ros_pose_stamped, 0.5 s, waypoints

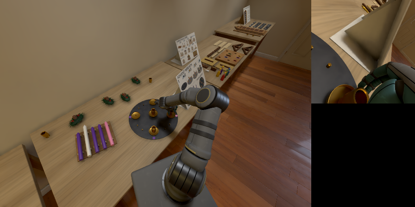R 479 -188 63, 0 0 -100, 37 -93 0, 38, tips 13 14 105, 18 65 105, 3 65 105. Base. Head -22 48. Camera 13 129 764, 62 -25 -74, -37 -93 0
pose: {position: {x: 0.4795, y: -0.1878, z: 0.0628}, orientation: {x: -0.982, y: -0.189, z: -0.001, w: 0.001}}
gripper: {position: 0.0380}
thumb: {thumb_x: 0.0131, thumb_y: 0.0140, thumb_z: 0.1048}
index: {index_x: 0.0179, index_y: 0.0645, index_z: 0.1050}
middle: {middle_x: 0.0032, middle_y: 0.0646, middle_z: 0.1054}
base: {forward: 0.0000, left: 0.0000, turn_left: 0.000}
head: {pan: -0.383, tilt: 0.837}

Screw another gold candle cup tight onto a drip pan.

pose: {position: {x: 0.4782, y: -0.1862, z: 0.0632}, orientation: {x: -0.694, y: -0.720, z: -0.001, w: 0.003}}
gripper: {position: 0.0383}
thumb: {thumb_x: 0.0129, thumb_y: 0.0142, thumb_z: 0.1048}
index: {index_x: 0.0181, index_y: 0.0650, index_z: 0.1050}
